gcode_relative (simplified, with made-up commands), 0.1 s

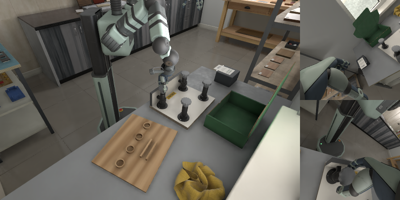R 354 -382 134, 7 -25 -96, -26 93 -26, 54, tips 12 6 104, 20 73 106, 5 73 105, -8 34 55. L 491 43 423, 0 1 -100, -91 41 1, 81, tips 13 10 103, 18 -89 104, 3 -89 105, -11 -90 102. Base. Camera 358 -1107 669, -7 76 -65, 100 9 0

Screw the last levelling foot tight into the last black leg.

T1 G91 G1 X0.0 Y0.8 Z-0.1 A-0.3 B0.0 C12.6 S54.6
T2 G91 G1 X-0.1 Y0.4 Z0.1
